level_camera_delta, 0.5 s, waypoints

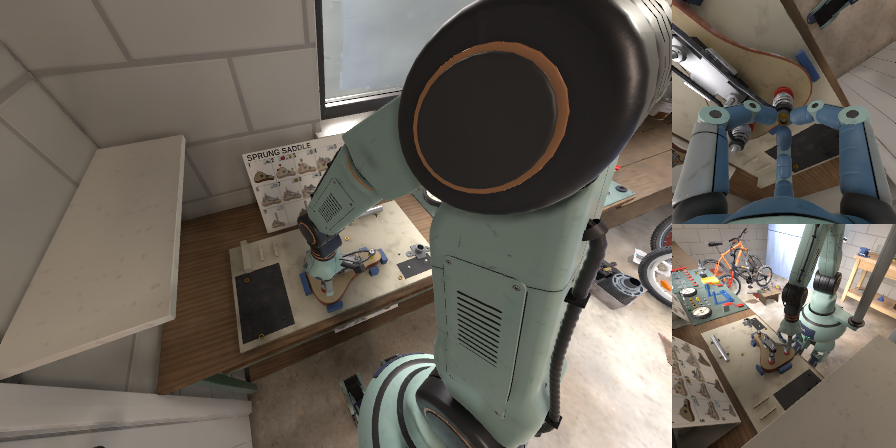R -29 595 281, 0 100 0, -73 -1 -68, 17, tips 0 -16 133, 14 8 133, -14 8 133. Base. Head -22 51. Camera 709, 0 77 63, 100 0 0

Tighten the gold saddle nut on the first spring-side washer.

R500500500500418500491t500505500i496498500m504498500 E500500
